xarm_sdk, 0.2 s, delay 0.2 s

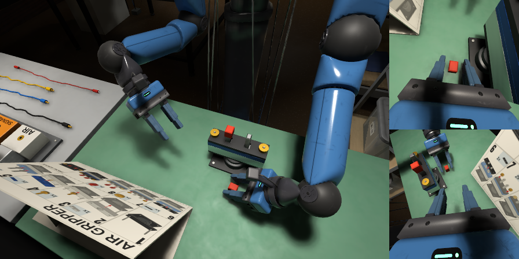R 413 -215 1010, 46 59 -67, 79 -62 0, 39. L 499 -46 873, -30 -68 -67, -91 41 0, 42. Base. Camera 720 -84 1433, -59 -13 -80, -11 99 -8
right.set_servo_cartesian([412.6, -214.5, 1010.4, 180.0, -48.1, 51.9])
right.set_gripper_position(357)
left.set_servo_cartesian([498.9, -46.0, 872.6, -179.9, -48.2, -114.1])
left.set_gripper_position(378)
base.move(0.0, 0.0, 0.0)

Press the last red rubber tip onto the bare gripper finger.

right.set_servo_cartesian([412.5, -214.6, 1010.6, 180.0, -48.1, 51.9])
right.set_gripper_position(362)
left.set_servo_cartesian([499.1, -46.1, 872.3, -179.8, -48.1, -114.1])
left.set_gripper_position(17)
base.move(-0.1, 0.0, 0.0)
